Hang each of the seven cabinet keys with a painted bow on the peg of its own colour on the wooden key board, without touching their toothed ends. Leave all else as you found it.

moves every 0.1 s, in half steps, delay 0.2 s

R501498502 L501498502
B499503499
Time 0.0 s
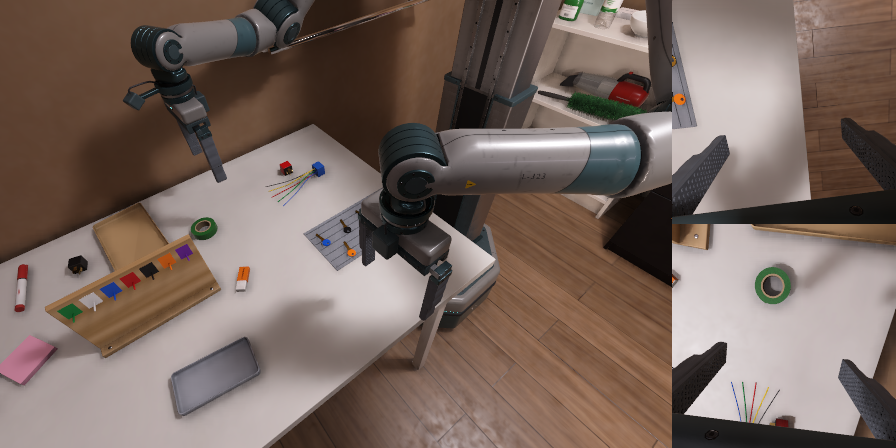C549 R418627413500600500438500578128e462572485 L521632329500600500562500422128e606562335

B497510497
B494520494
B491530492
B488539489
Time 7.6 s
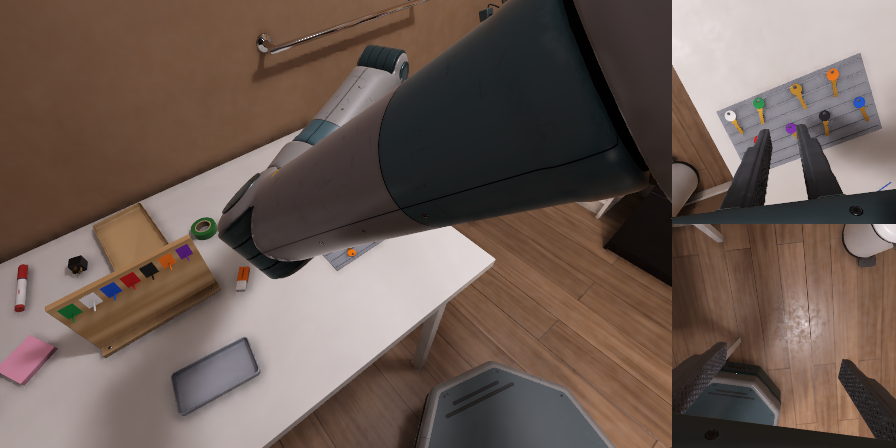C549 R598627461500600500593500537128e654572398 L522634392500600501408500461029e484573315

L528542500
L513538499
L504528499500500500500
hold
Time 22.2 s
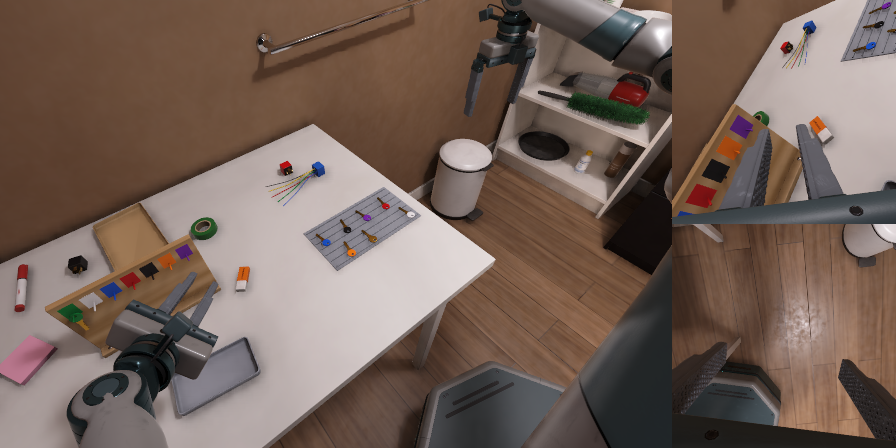C549 R598627461500600500593500537128e654572398 L439631336500547588580553472029e493567218

L632506583479542524500
L633506585479544524500
L633506585479544524500e410456574
L632504583479544524500e431484584
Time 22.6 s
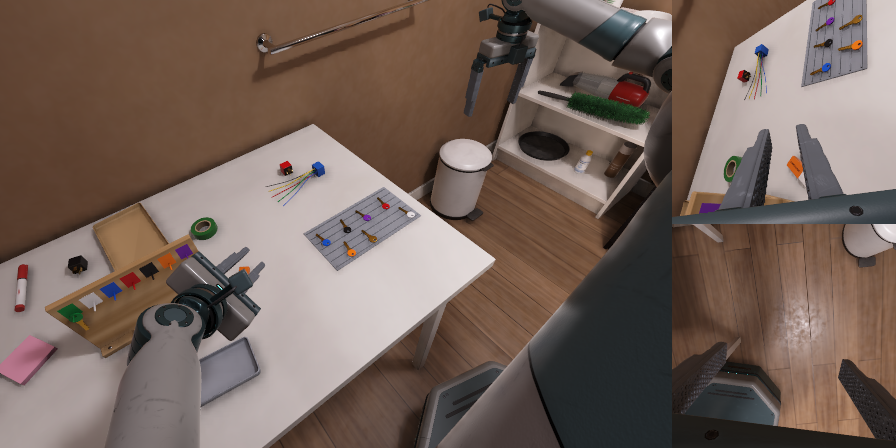C549 R598627461500600500593500537128e654572398 L460632349512558580563558448029e480558222

L630506582477544525500e461518591
L627506582477542525500
L623506583477542525500
L619506582477542525500
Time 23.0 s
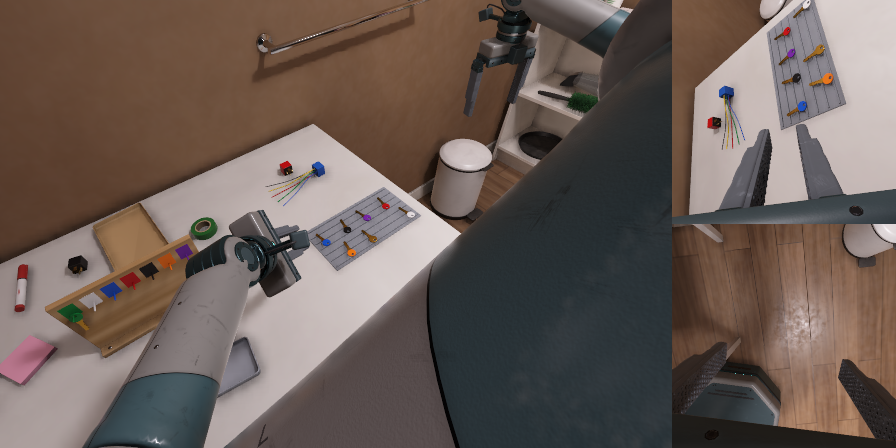C549 R598627461500600500593500537128e654572398 L483634364522571567537558427029e472559235

L616508582477542525500
L613508579477542525500
L610510576479542527500
L606510572479544527500
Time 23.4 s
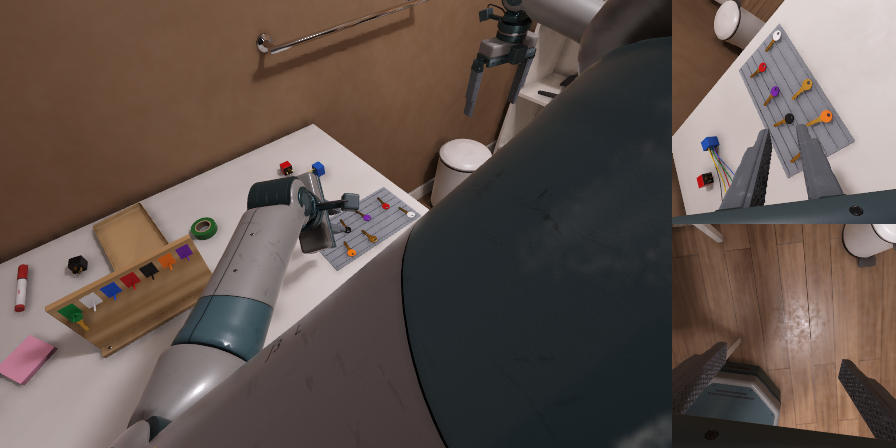C549 R598627461500600500593500537128e654572398 L500636375525580554514552416029e474570254

L601510566477544525500
L593510562477542525500
L586512558477542525500
L582514554477542525500
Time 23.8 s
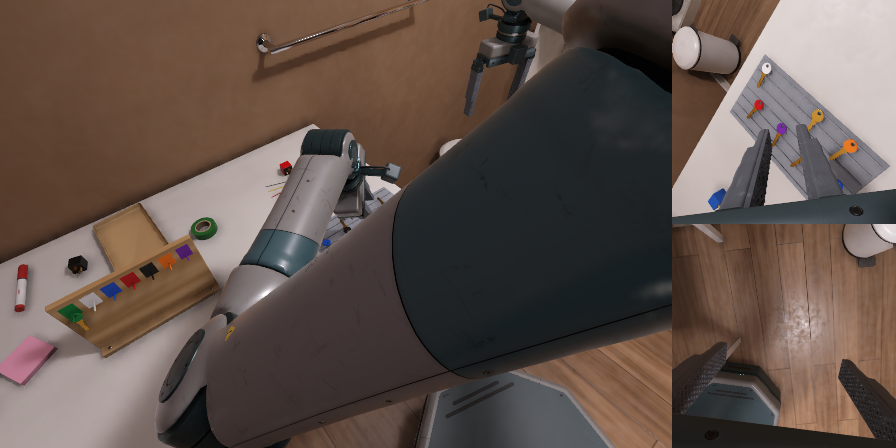C549 R598627461500600500593500537128e654572398 L518638387524590536484541410029e479577277

L574514548477542525500
L568514542477544525500
L558514538477544525500
L551514534479544527500
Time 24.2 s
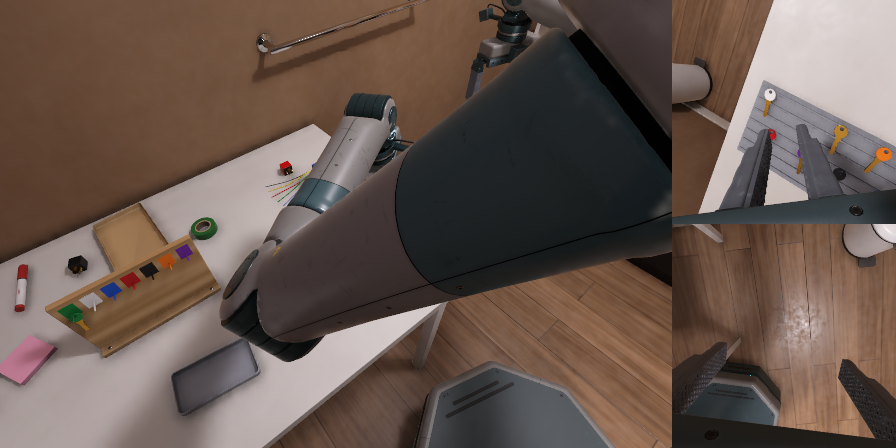C549 R598627461500600500593500537128e654572398 L528641394518596522461528412029e486580299

L545518528479542527500
L540522525480540525500
L534528520482536521500
L525532517484530518500
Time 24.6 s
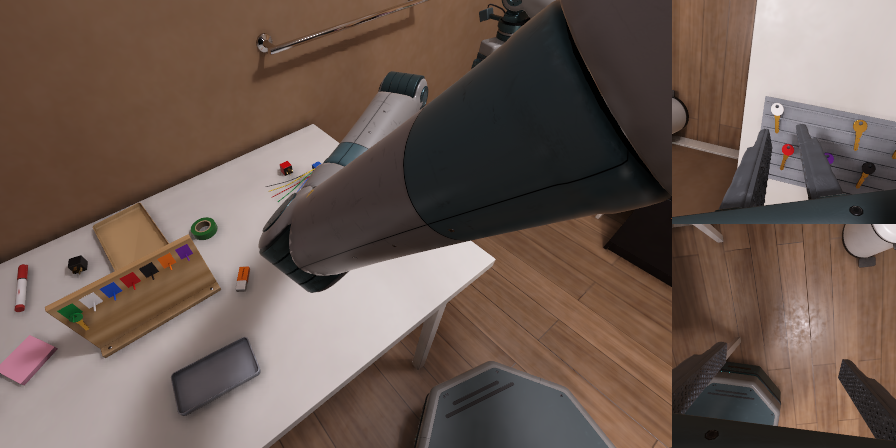C549 R598627461500600500593500537128e654572398 L536645399506600506436509423029e493578317

L517538511
L510536504
L506526500
L501514499500502500500
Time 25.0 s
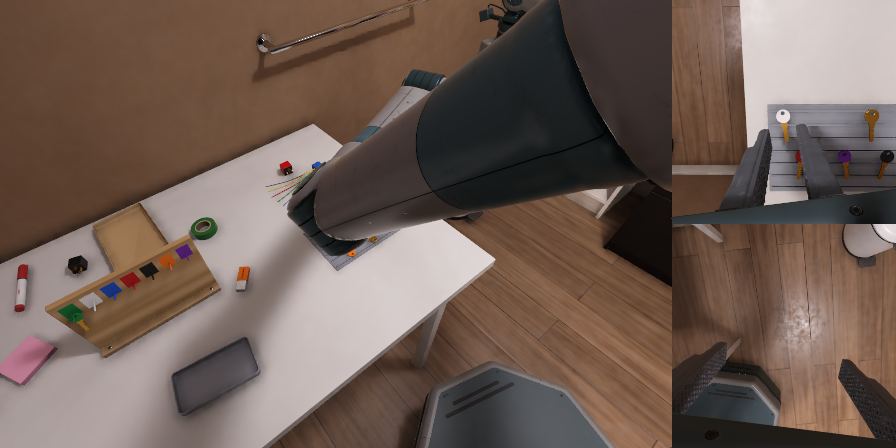C549 R598627461500600500593500537128e654572398 L539651401500600500428500430029e499578325

hold
hold
hold
L501498499
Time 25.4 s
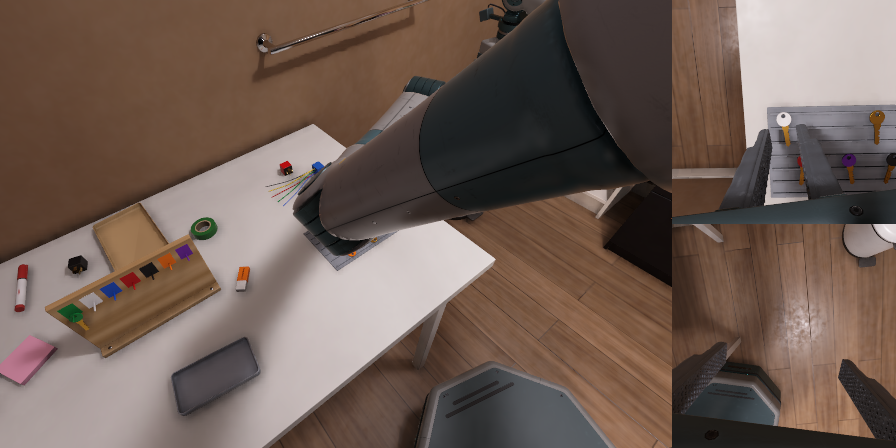C549 R598627461500600500593500537128e654572398 L539652401500600500428500431029e500578326

hold
hold
L500498497
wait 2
L503512494500498500500
L507524490500496500500e507506501
L508540489499494501500
L506546489
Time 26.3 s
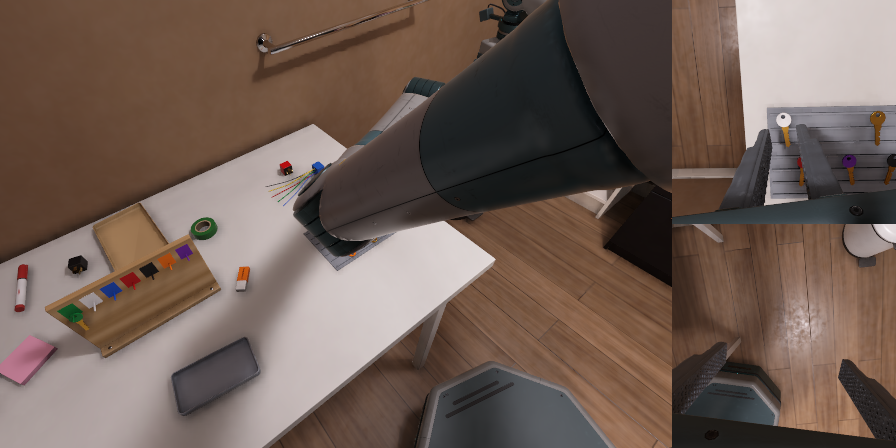C549 R598627461500600500593500537128e654572398 L540654401500600500428500430029e501579325

L504544493
L503536494
L503526497
L501518499
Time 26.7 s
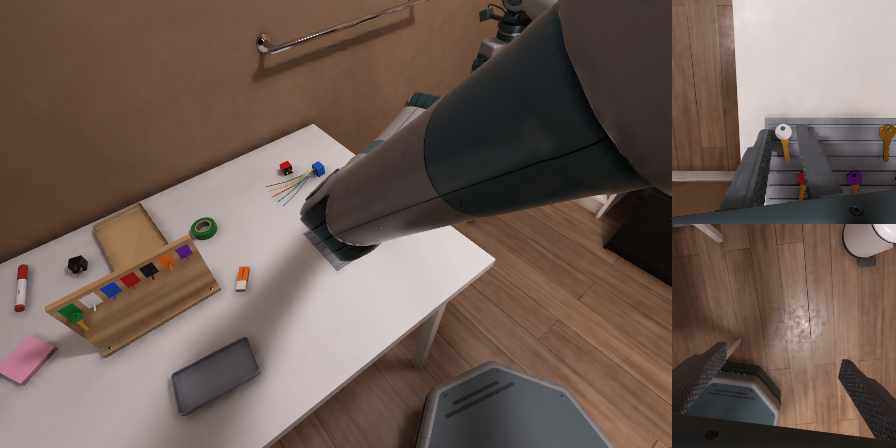C549 R598627461500600500593500537128e654572398 L540661400500600499430499429029e503581325

L501510499
hold
L500502497
hold
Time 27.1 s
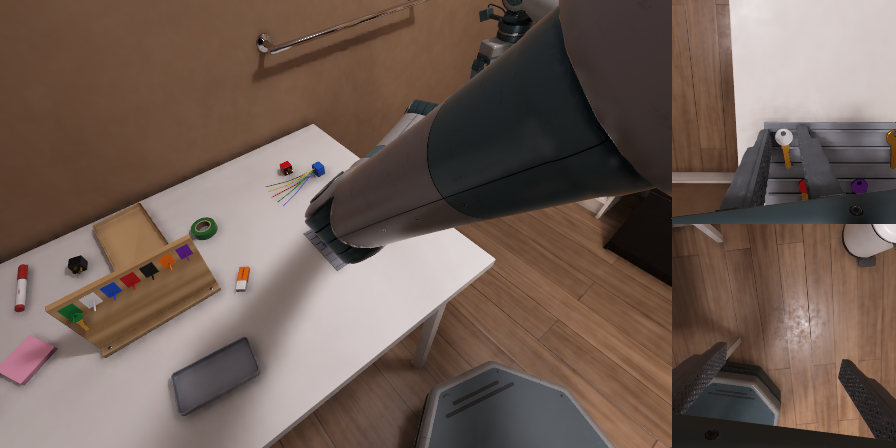C549 R598627461500600500593500537128e654572398 L540663400500600499430499429029e504581324

L500500497500498500493
hold
L499500499500500500493
L499500499500500500493
hold
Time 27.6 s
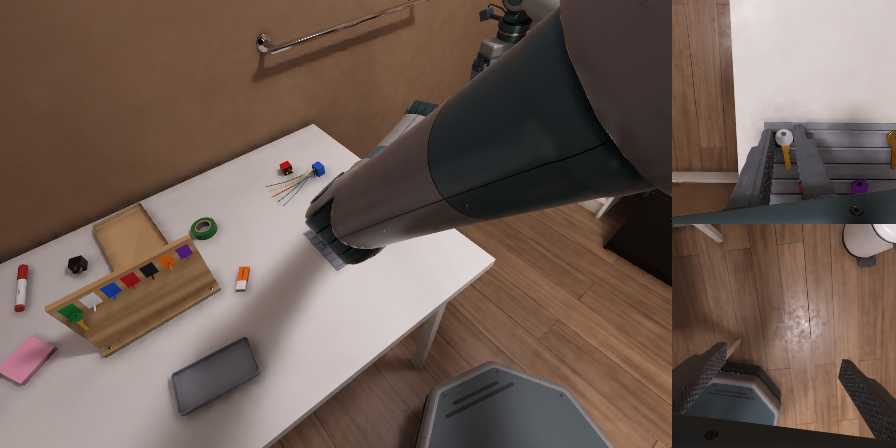C549 R598627461500600500593500537128e654572398 L540663400500600500430500428021e504582324

L500500497500500500493
hold
L500500497500500500493
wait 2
L500488497
L500474497
L499448499
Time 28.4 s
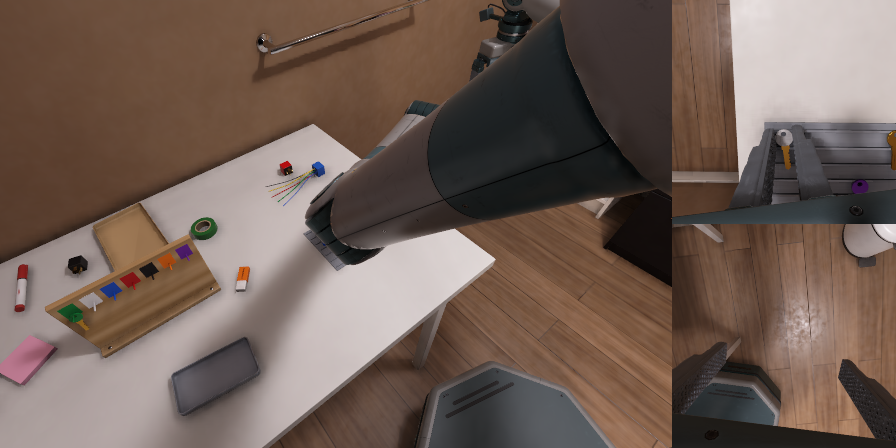C549 R598627461500600500593500537128e654572398 L540663400500600500430500428019e504582324

L497428497501496499500
L492424492506486492500
L483432486510474484500e453492459
L476446479516466479500
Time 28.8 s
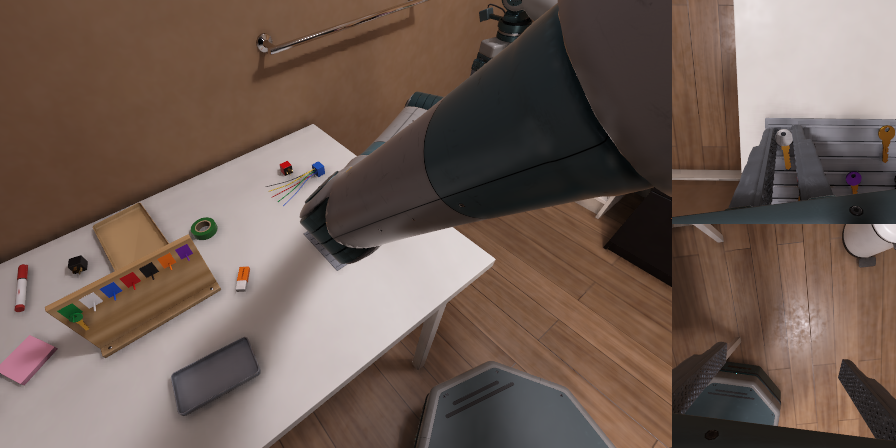C549 R598627461500600500593500537128e654572398 L540654400501600501432501427019e500580323

L470458476518462476500
L467466473518460473500
L462472473520458475500
L458474469520458475500
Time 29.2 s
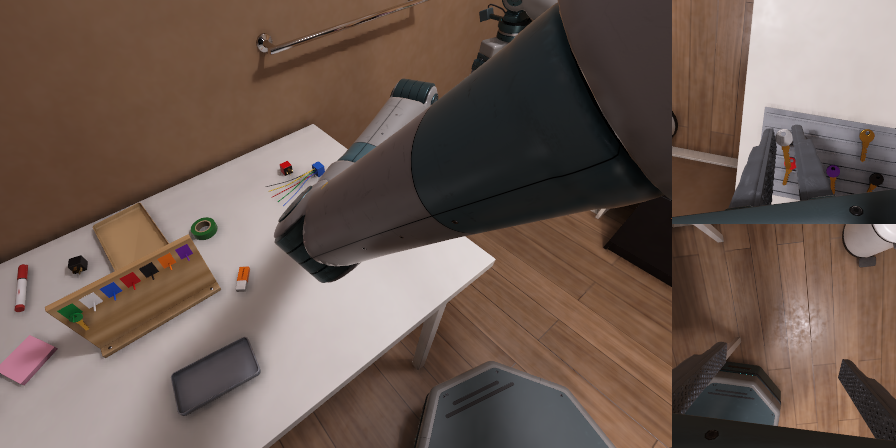C549 R598627461500600500593500537128e654572398 L536647396512599511448516416019e492581311

L452476466520456475500
L445476462520456475500
L439476456520458475500
L431476451521458476500
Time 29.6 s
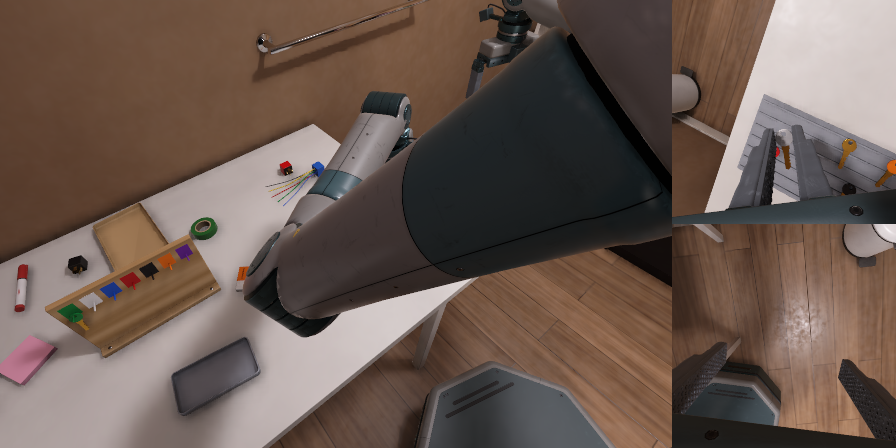C549 R598627461500600500593500537128e654572398 L528643392522594525473530409019e486582294

L424476446521458476500
L416478439521458476500
L411478436521456476500e470460366
L404478432521456476500e473452366
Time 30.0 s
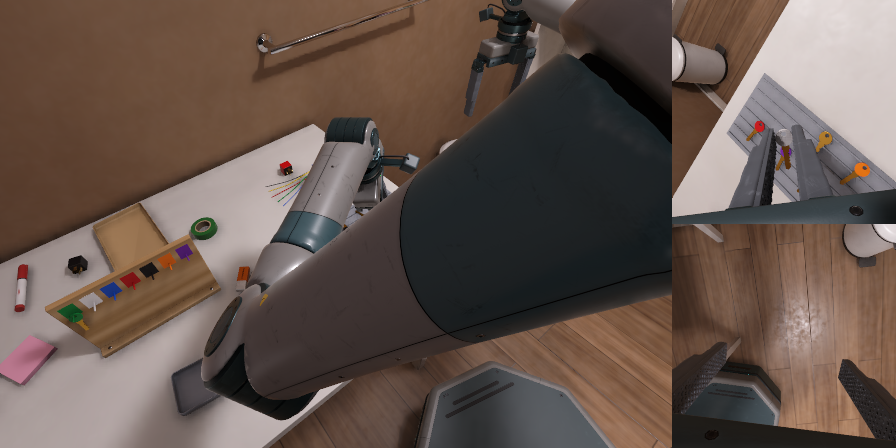C549 R598627461500600500593500537128e654572398 L518640385527588538496541409019e481579273

L398478429520456477500
L394480425520458477500
L391480422521458479500
L385480420523456477500
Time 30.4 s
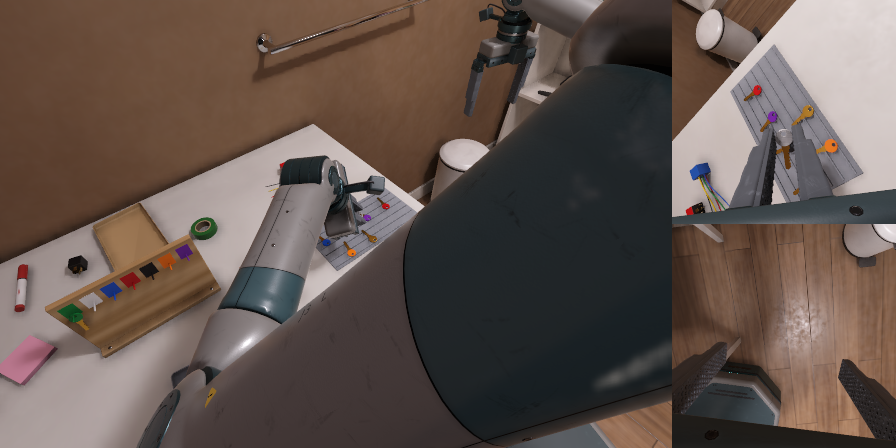C549 R598627461500600500593500537128e654572398 L502637375527580554523549416019e476571251

L382480417523456477500
L378482415523456477500
L375482413521456479500
L373484413521456479500e530470419
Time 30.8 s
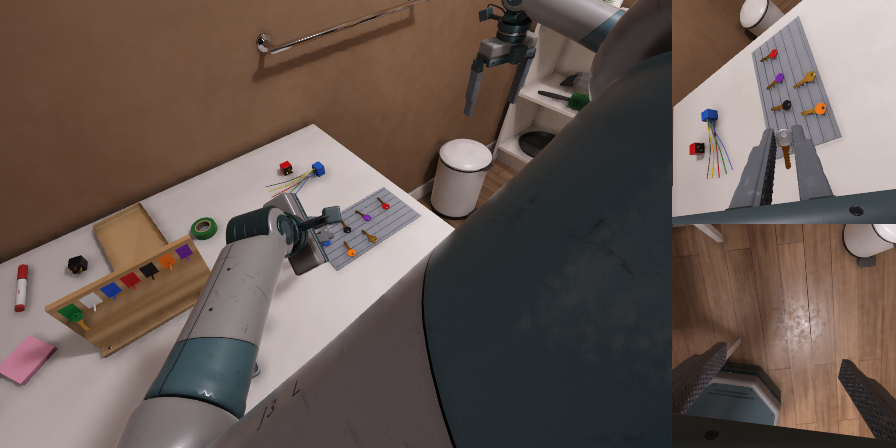C549 R598627461500600500593500537128e654572398 L484634362523569568548553430019e474560233

L370484413521456479500
L373484413523454480500
L374484411523454480500
L378486413523454480500
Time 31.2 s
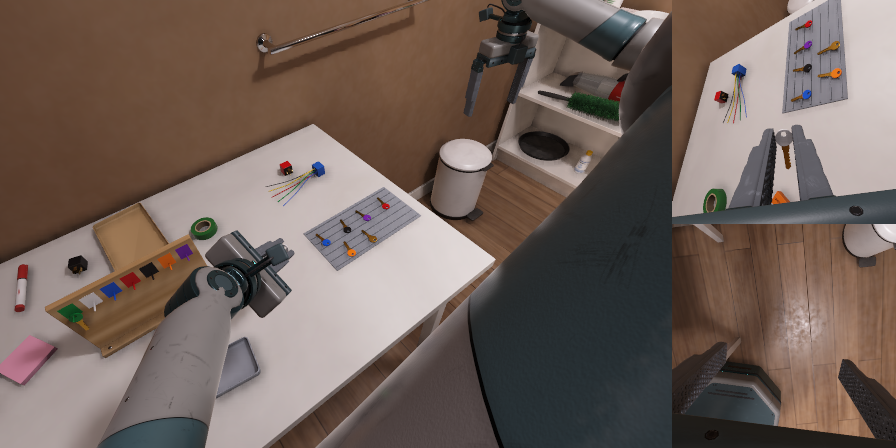C549 R598627461500600500593500537128e654572398 L461632347512558581572551453019e481557220

L381488415523456477500
L385490420524456479500
L390490424524456479500
L394490428524456479500
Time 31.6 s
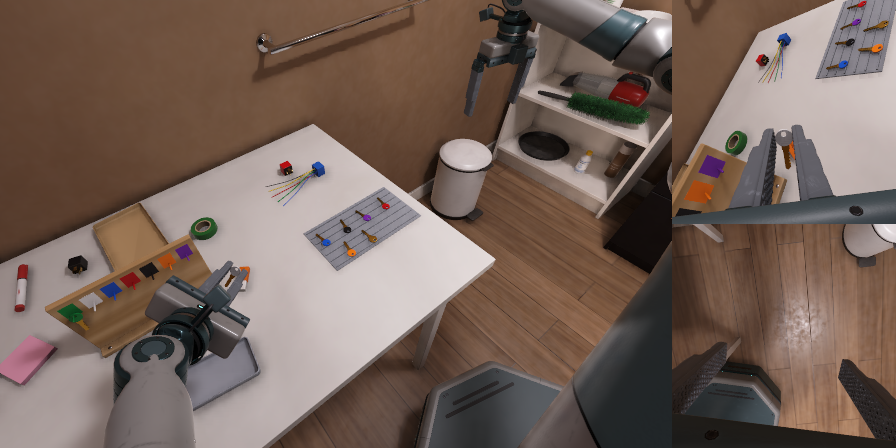C549 R598627461500600500593500537128e654572398 L443630336499548587585547475019e494566215

L398490432523456477500
L404492438523456477500
L408494442523456477500
L415494449524456479500e521530521
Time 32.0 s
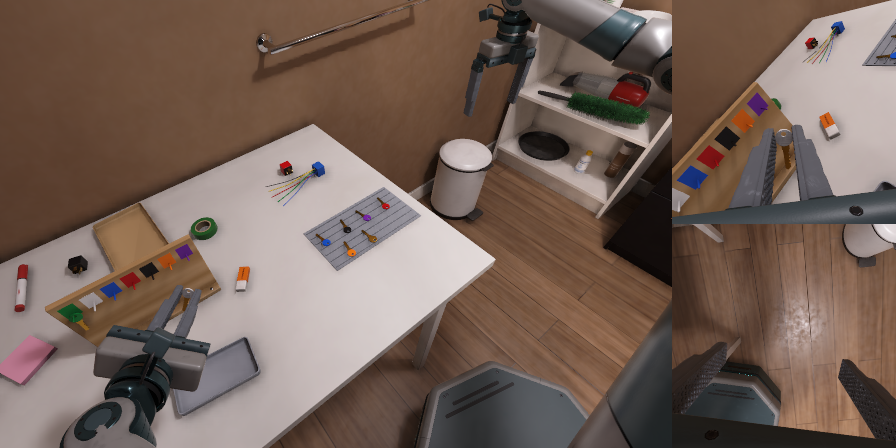C549 R598627461500600500593500537128e654572398 L426629325483538591593537501019e501572216

L421494455524456479500
L429496460524456479500
L433496465524456479500
L436496470524458479500
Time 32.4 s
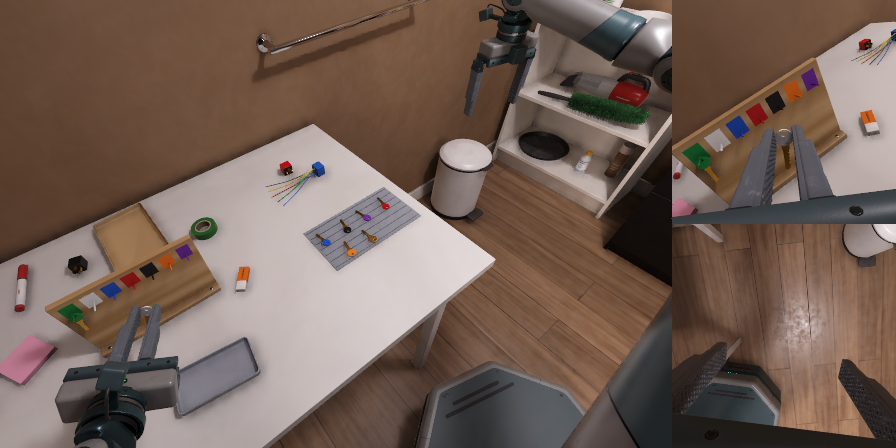C549 R598627461500600500593500537128e654572398 L410628316464529589593522530019e504577220

L439498476523458480500
L442500487520464483500
L449504500516470484500
L458504511510480490500
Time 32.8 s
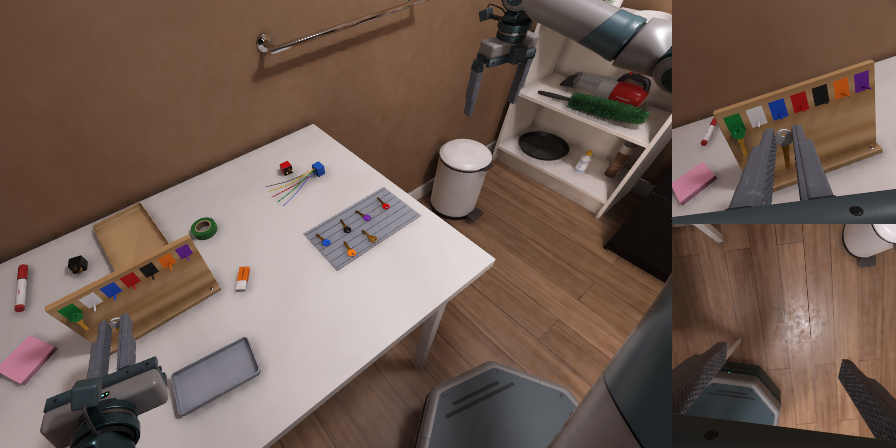C549 R598627461500600500593500537128e654572398 L401628313450524583586508550019e507581224

L467506518506488494500
L480502517
hold
hold
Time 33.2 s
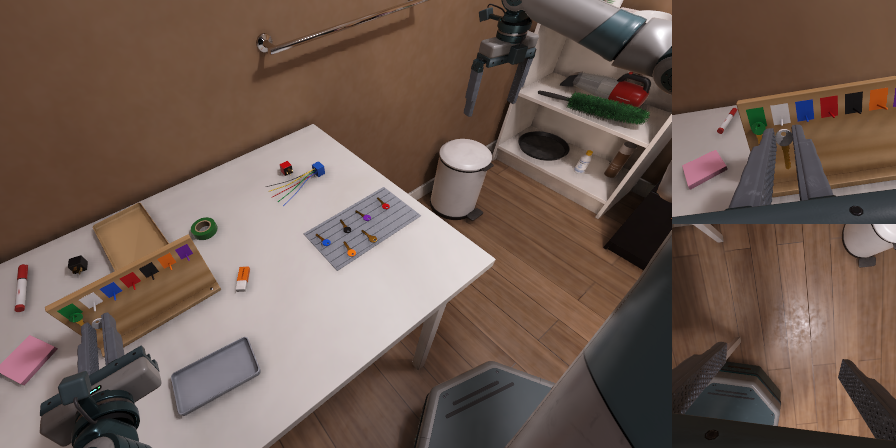C549 R598627461500600500593500537128e654572398 L394630315442523579581500559019e505583229

hold
hold
hold
hold
L503496500
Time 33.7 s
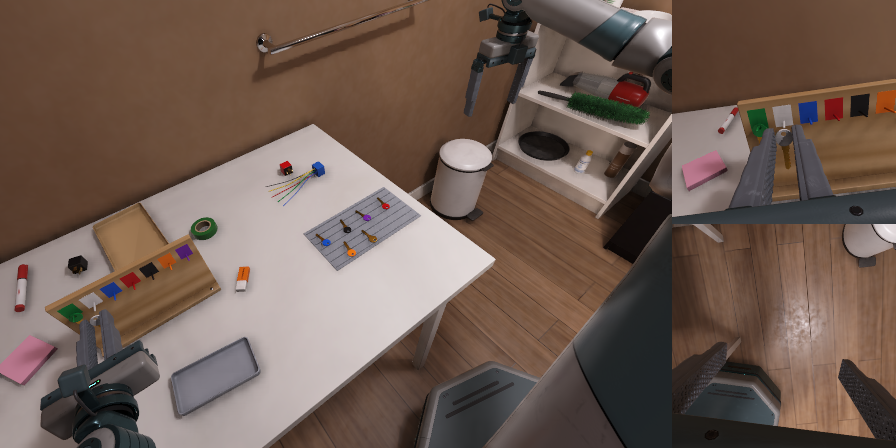C549 R598627461500600500593500537128e654572398 L393630316442523578580500560019e505584230

hold
L503496500
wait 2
L499500507
L494500511
L490502516
L490502516
L490502516
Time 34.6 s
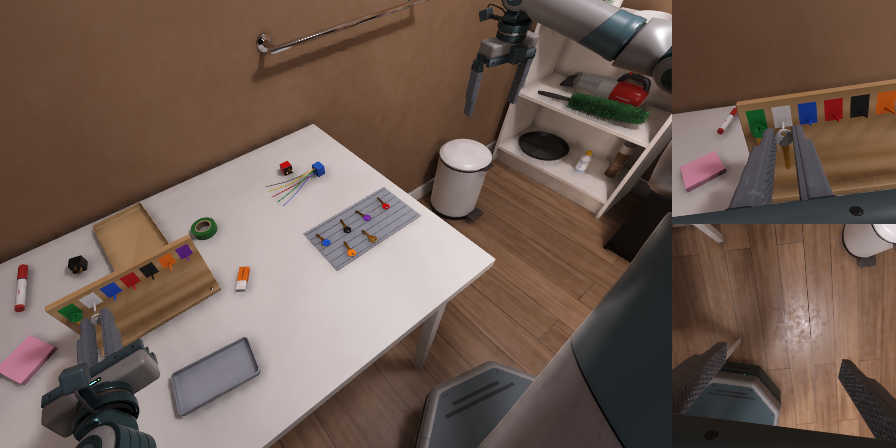C549 R598627461500600500593500537128e654572398 L393630317442522578580500560019e504584232

L492502514
L492502514
L492502514
L490502513
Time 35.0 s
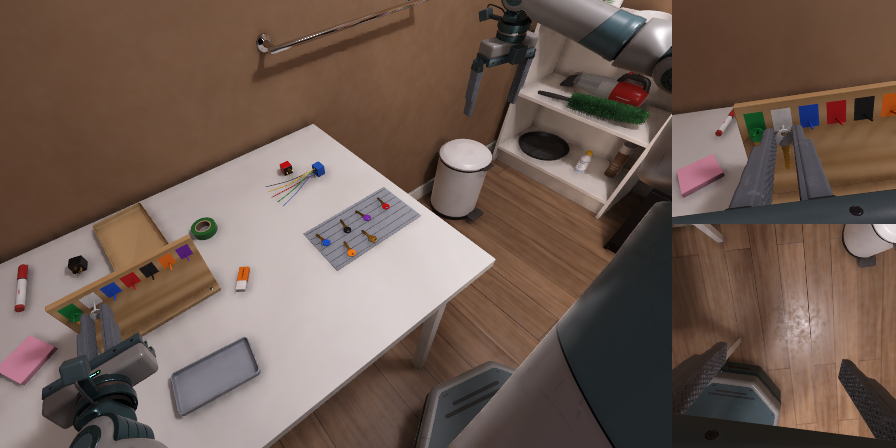C549 R598627461500600500593500537128e654572398 L391631320442522578580500560019e502584234

L490500513
L492500511
L496502507
L499500504
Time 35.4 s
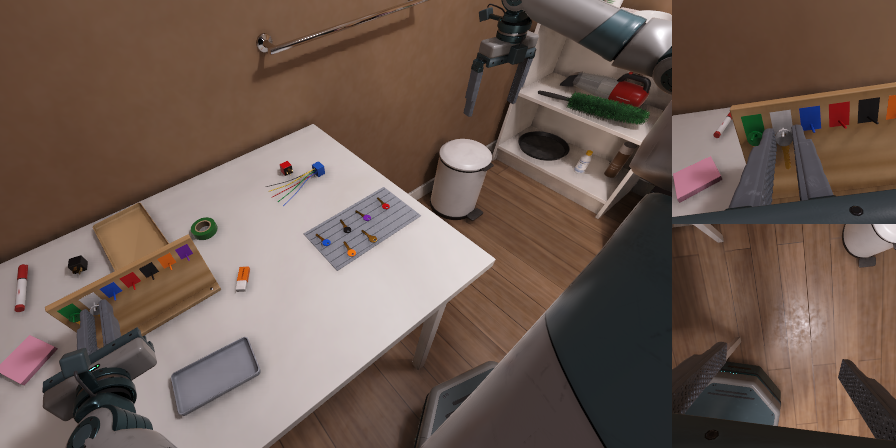C549 R598627461500600500593500537128e654572398 L389632322442523578580500560019e500585237

hold
hold
hold
L503498500499500501510
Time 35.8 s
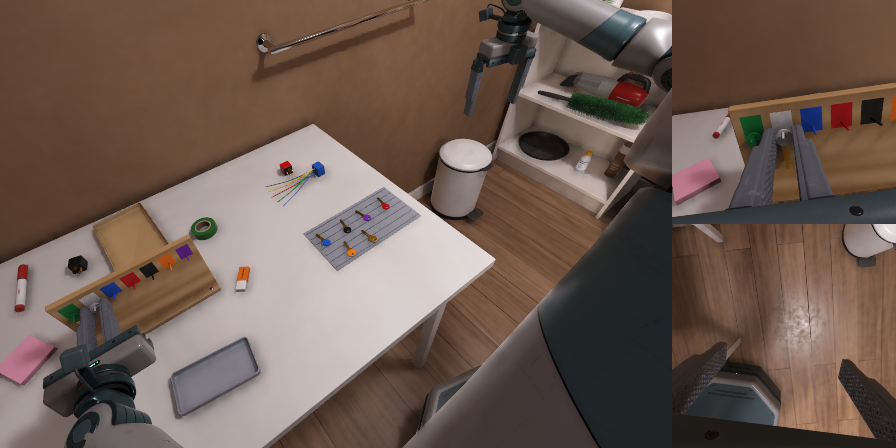C549 R598627461500600500593500537128e654572398 L388632323442523578580500560019e500585238

L503498500499500501504
hold
hold
hold
hold
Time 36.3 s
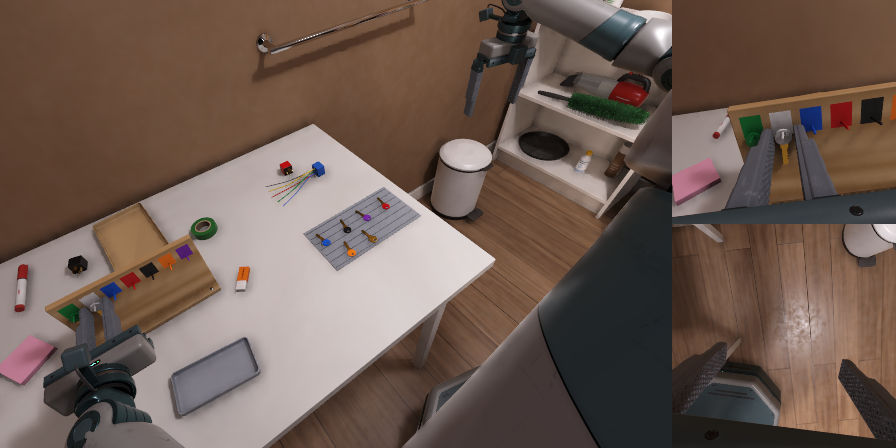C549 R598627461500600500593500537128e654572398 L388632323442523578580500560023e500585238

L508494492
L517490480
L531486463501502501500
L542482452500504503506
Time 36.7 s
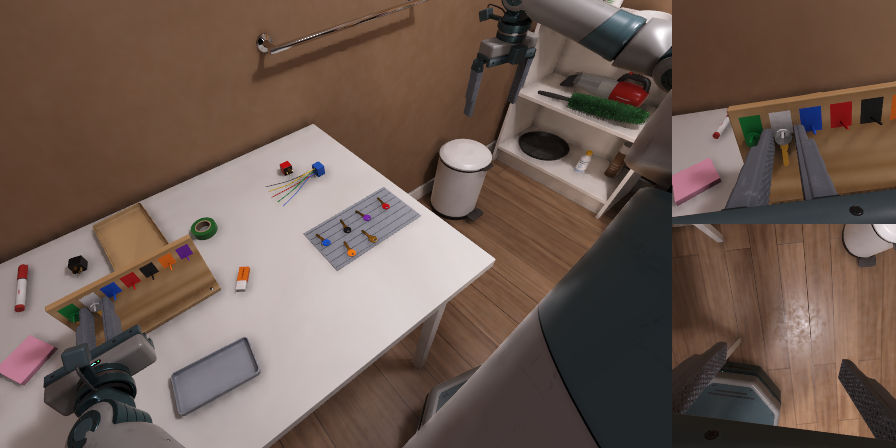C549 R598627461500600500593500537128e654572398 L389632322442523578580500560023e501585237

L552482456497516511500
L557484469493528521500
L555488487490538530500e501496490
L552492499489542534500
